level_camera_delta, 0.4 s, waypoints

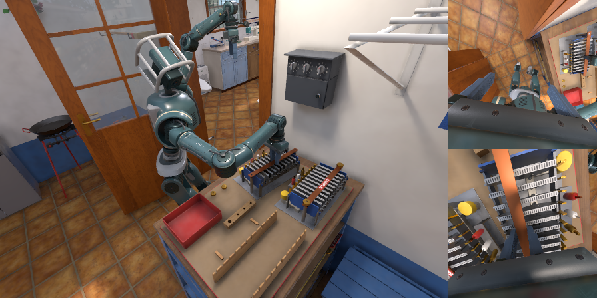R 187 644 802, 0 100 1, -56 -1 83, 22. L 29 235 1233, 0 100 0, 14 0 -99, 110. Base. Camera 1683, -5 57 82, 100 9 0

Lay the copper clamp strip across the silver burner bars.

R500504500500500500479 L500500500 B500500500
